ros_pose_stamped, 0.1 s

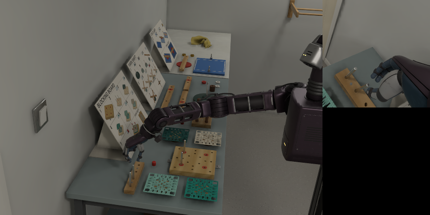R 677 -8 116, 0 0 -100, 97 25 0, 20, tips 13 23 104, 20 55 105, 5 56 105, -8 34 55, -18 33 50. Base. Camera 380 1260 991, 14 -89 -44, -99 -16 3
pose: {position: {x: 0.6773, y: -0.0082, z: 0.1155}, orientation: {x: 0.612, y: 0.791, z: 0.000, w: 0.001}}
gripper: {position: 0.0198}
thumb: {thumb_x: 0.0129, thumb_y: 0.0231, thumb_z: 0.1043}
index: {index_x: 0.0198, index_y: 0.0554, index_z: 0.1055}
middle: {middle_x: 0.0051, middle_y: 0.0557, middle_z: 0.1053}
ring: {ring_x: -0.0079, ring_y: 0.0336, ring_z: 0.0551}
little: {little_x: -0.0176, little_y: 0.0331, little_z: 0.0498}
base: {forward: 0.0000, left: 0.0000, turn_left: 0.000}

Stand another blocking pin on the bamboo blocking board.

pose: {position: {x: 0.6785, y: -0.0076, z: 0.1069}, orientation: {x: 0.612, y: 0.791, z: 0.000, w: 0.001}}
gripper: {position: 0.0201}
index: {index_x: 0.0195, index_y: 0.0562, index_z: 0.1055}
middle: {middle_x: 0.0052, middle_y: 0.0561, middle_z: 0.1053}
ring: {ring_x: -0.0080, ring_y: 0.0337, ring_z: 0.0544}
little: {little_x: -0.0174, little_y: 0.0331, little_z: 0.0500}
base: {forward: 0.0000, left: 0.0001, turn_left: 0.000}
